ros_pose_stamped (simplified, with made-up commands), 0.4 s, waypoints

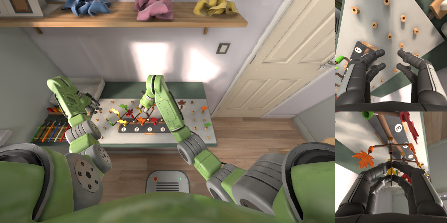R 499 138 1067, 19 35 -92, -87 50 1, 0, tips 18 -4 146, 18 8 146, -18 6 146, -18 -6 147. L 549 496 984, 12 -17 -98, 81 59 0, 27, tips 19 21 147, 18 -22 147, -18 -21 147, -18 21 147. Base. Head 0 57. Camera 104 3 1629, 54 0 -84, 0 -100 0
right_pose: {position: {x: 0.4993, y: 0.1384, z: 1.0666}, orientation: {x: -0.488, y: 0.849, z: 0.107, w: 0.175}}
right_gripper: {position: 0.0000}
right_thumb: {thumb_x: 0.0182, thumb_y: -0.0044, thumb_z: 0.1458}
right_index: {index_x: 0.0184, index_y: 0.0085, index_z: 0.1459}
right_middle: {middle_x: -0.0184, middle_y: 0.0064, middle_z: 0.1463}
right_ring: {ring_x: -0.0184, ring_y: -0.0064, ring_z: 0.1466}
left_pose: {position: {x: 0.5489, y: 0.4964, z: 0.9835}, orientation: {x: 0.453, y: 0.886, z: -0.047, w: 0.093}}
left_gripper: {position: 0.0271}
left_thumb: {thumb_x: 0.0186, thumb_y: 0.0213, thumb_z: 0.1467}
left_index: {index_x: 0.0184, index_y: -0.0218, index_z: 0.1467}
left_middle: {middle_x: -0.0184, middle_y: -0.0211, middle_z: 0.1471}
left_ring: {ring_x: -0.0184, ring_y: 0.0214, ring_z: 0.1470}
base: {forward: 0.0000, left: 0.0000, turn_left: 0.000}
head: {pan: 0.000, tilt: 0.995}

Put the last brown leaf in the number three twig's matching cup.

right_pose: {position: {x: 0.5004, y: 0.1397, z: 1.0529}, orientation: {x: -0.488, y: 0.851, z: 0.105, w: 0.164}}
right_thumb: {thumb_x: 0.0182, thumb_y: 0.0014, thumb_z: 0.1430}
right_index: {index_x: 0.0184, index_y: 0.0000, index_z: 0.1421}
right_middle: {middle_x: -0.0184, middle_y: -0.0043, middle_z: 0.1417}
right_ring: {ring_x: -0.0184, ring_y: 0.0036, ring_z: 0.1422}
left_pose: {position: {x: 0.5489, y: 0.4964, z: 0.9834}, orientation: {x: 0.453, y: 0.886, z: -0.046, w: 0.092}}
left_gripper: {position: 0.0274}
left_thumb: {thumb_x: 0.0186, thumb_y: 0.0211, thumb_z: 0.1467}
left_middle: {middle_x: -0.0184, middle_y: -0.0212, middle_z: 0.1470}
left_ring: {ring_x: -0.0184, ring_y: 0.0215, ring_z: 0.1470}
head: {pan: -0.001, tilt: 0.996}
